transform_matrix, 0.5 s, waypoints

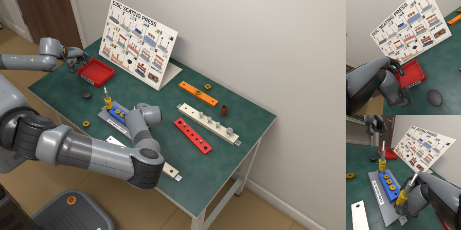R 488 -115 82, -20 25 -95, 74 67 2, 40, tips 16 19 124, 26 75 125, 6 75 125, -13 41 62. L 490 259 144, 0 0 -100, -97 -26 0, 19, tips 17 -22 108, 26 -70 109, 6 -44 75, -13 -40 67. Base. Camera -29 -815 1222, 45 42 -79, 69 -73 0
right matrix: -0.638 0.743 -0.200 0.488 0.700 0.669 0.250 -0.115 0.320 0.020 -0.947 0.082; gripper: 0.040; thumb: 0.016 0.019 0.124; index: 0.026 0.075 0.125; middle: 0.006 0.075 0.125; ring: -0.013 0.041 0.062
left matrix: 0.255 -0.967 0.001 0.490 -0.967 -0.255 -0.002 0.259 0.003 0.000 -1.000 0.144; gripper: 0.019; thumb: 0.017 -0.022 0.108; index: 0.026 -0.070 0.109; middle: 0.006 -0.044 0.075; ring: -0.013 -0.040 0.067
base: 0.000 0.000 0.000

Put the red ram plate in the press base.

right matrix: -0.638 0.743 -0.200 0.488 0.700 0.669 0.250 -0.115 0.319 0.020 -0.947 0.094; gripper: 0.051; thumb: 0.017 0.012 0.124; index: 0.027 0.082 0.125; middle: 0.006 0.082 0.125; ring: -0.013 0.040 0.066
left matrix: 0.256 -0.967 0.000 0.490 -0.967 -0.256 -0.001 0.259 0.001 0.000 -1.000 0.144; ring: -0.013 -0.040 0.066
